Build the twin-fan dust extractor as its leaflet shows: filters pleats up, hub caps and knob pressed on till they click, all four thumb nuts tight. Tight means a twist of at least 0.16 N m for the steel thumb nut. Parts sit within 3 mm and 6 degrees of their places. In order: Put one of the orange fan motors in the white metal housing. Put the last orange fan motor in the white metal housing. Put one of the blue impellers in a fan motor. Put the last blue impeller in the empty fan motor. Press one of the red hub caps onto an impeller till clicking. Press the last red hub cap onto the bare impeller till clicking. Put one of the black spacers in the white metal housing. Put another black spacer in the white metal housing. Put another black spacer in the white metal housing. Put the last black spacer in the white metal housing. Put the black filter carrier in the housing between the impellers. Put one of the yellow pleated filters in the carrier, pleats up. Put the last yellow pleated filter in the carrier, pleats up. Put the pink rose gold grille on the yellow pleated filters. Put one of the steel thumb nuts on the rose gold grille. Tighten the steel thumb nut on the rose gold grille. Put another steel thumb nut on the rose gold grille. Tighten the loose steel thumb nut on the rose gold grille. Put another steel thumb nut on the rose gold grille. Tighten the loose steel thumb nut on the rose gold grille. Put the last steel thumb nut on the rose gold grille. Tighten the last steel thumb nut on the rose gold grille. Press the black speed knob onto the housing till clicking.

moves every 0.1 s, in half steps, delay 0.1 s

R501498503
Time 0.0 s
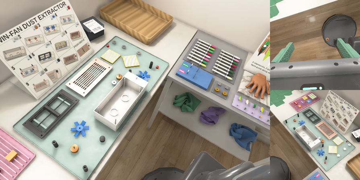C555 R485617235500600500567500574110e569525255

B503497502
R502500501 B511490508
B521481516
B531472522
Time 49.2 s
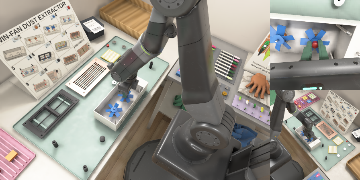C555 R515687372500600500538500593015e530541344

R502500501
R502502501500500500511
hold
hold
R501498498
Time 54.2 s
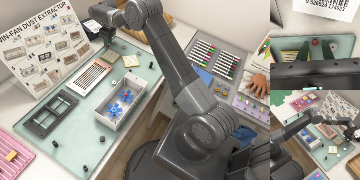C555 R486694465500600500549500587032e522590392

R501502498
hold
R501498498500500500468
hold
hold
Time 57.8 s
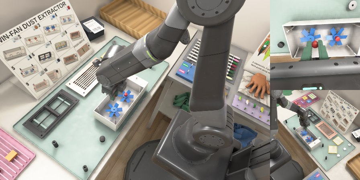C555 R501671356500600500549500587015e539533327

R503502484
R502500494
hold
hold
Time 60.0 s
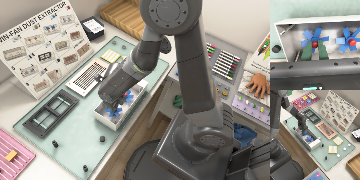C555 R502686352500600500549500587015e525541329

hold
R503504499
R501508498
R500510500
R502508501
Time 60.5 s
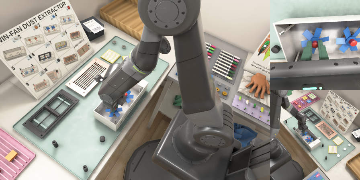C555 R502687352500600500549500587015e524541329

R502510501
R502514501
hold
hold
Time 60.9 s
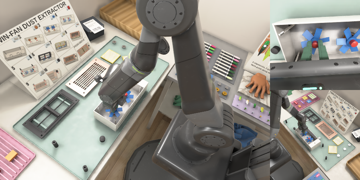C555 R502687352500600500549500587015e523542330

R502504501
R502498501
R502494501
R503492499
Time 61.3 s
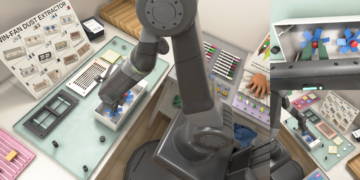C555 R502687352500600500549500587015e523542330

hold
R500496500
R500498500
hold
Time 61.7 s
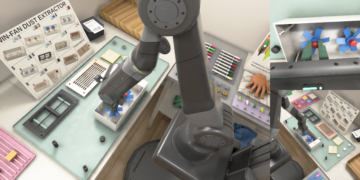C555 R502687352500600500549500587015e524541329

hold
R502500501
R502502501500500500511
hold
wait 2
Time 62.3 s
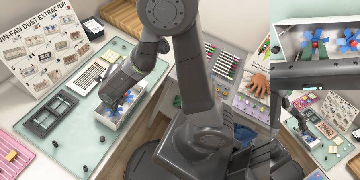C555 R502687352500600500549500587015e524541329

hold
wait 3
R503480499
R503460499
R503438499
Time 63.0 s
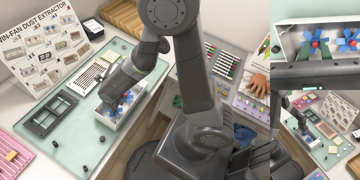C555 R502685352500600500549500587026e525540329

R499428496500500500506
R495434483
R489450464
R478474441
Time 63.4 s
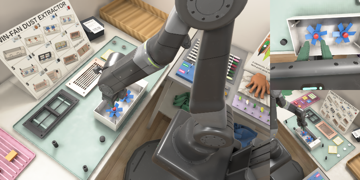C555 R502672351500600500549500587032e539532324

R472494422
R468508410
R468514406
R466518405
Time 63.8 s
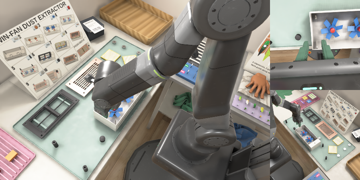C555 R496669335500600500549500587032e540531316

R468520406
R468524406
R468524406
R466526409
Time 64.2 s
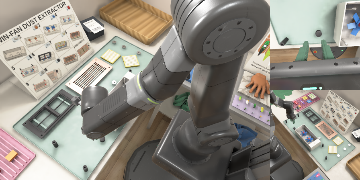C555 R488673315500600500549499587032e533534305

R469524415
R473520427
R481516440
R486512457
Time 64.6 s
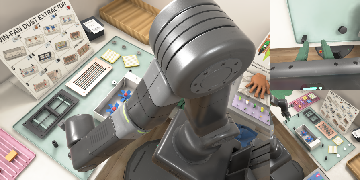C555 R481678296500600500549499587032e527539294

R489508471
R496504486
R499500496
hold
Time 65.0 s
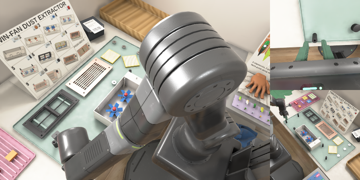C555 R479680289500600500549500587032e525542290

hold
R502516501
R502532501
R504536501
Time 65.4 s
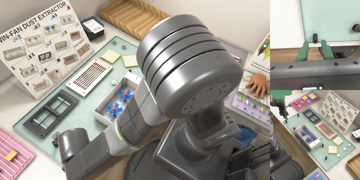C555 R479683289500600500549500587032e524542290

R504526501
R504514501
hold
hold
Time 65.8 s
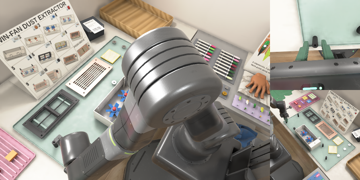C555 R479688289500600500549500587032e520546288

R501498503500500500468
hold
hold
hold
hold
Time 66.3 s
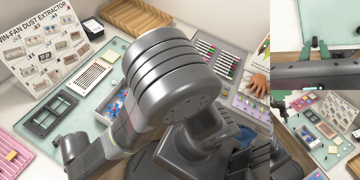C555 R479688289500600500549500587015e520546288

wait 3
R502482501
R505464504
R512454519
R524454540
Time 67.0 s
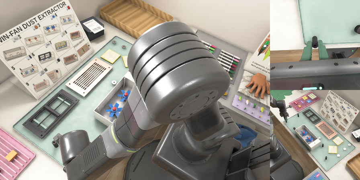C555 R479684289500600500549500587015e523544289

R534454559
R540456572
R543456577
R544454579
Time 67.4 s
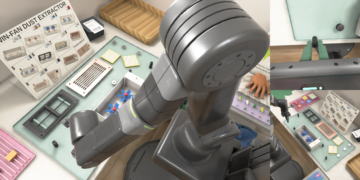C555 R485674301500600499549501587015e532536298

R544454579
R543458577
R540466572
R540476567
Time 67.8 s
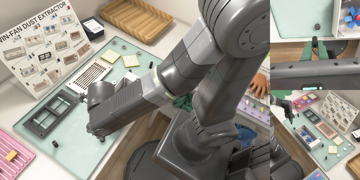C555 R495665318500600499549501587015e545529308

R535488561
R530496553
R522500540
R516500527
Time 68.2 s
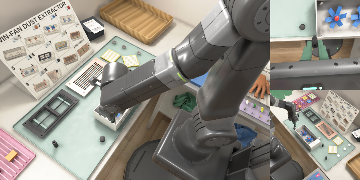C555 R502662331500600499549501587015e552527314

R508500513
hold
hold
R500514500503500499500
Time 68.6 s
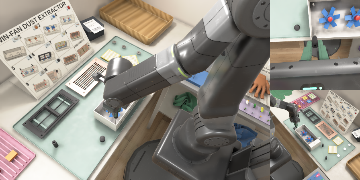C555 R504662335500600500549500587015e552527315

R502528501
R500528500503500499500
R500522500
R502512501
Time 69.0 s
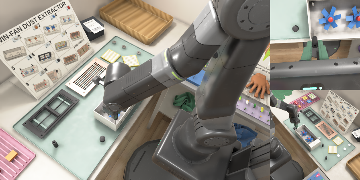C555 R504666335501600501549498587015e547528315

hold
hold
hold
R500514500
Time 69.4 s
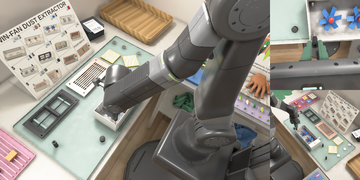C555 R504668335501600502549498587015e545529315

R500530500
R502540501
R502542501
R502534501
